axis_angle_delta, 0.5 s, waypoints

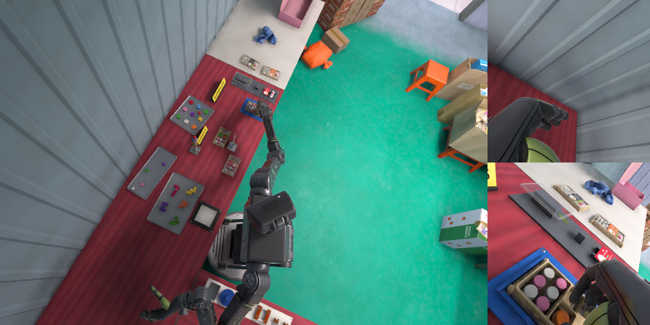R 30 -835 26, 10 -6 -99, -8 -100 5, 13, tips 17 27 107, 17 67 108, 6 43 74, -10 41 65, -22 39 59. L 477 323 425, 93 -33 -17, -23 -88 42, 96, tips 15 12 123, 21 -106 124, 4 -106 125, -13 -107 122, -28 -104 102. Base. Camera 289 178 1761, -11 -34 -93, -99 -7 14

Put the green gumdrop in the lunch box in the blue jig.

right position: 14.7 7.5 8.1; rotation: 0.01 -0.83 0.55 15.4; gripper: 1.2; thumb: 0.0 0.0 0.0; index: 0.0 -0.1 0.0; middle: 0.0 0.0 0.0; ring: 0.0 -0.1 0.1; little: 0.0 0.0 0.0
left position: 0.0 0.0 0.0; rotation: -0.96 0.27 0.00 0.1
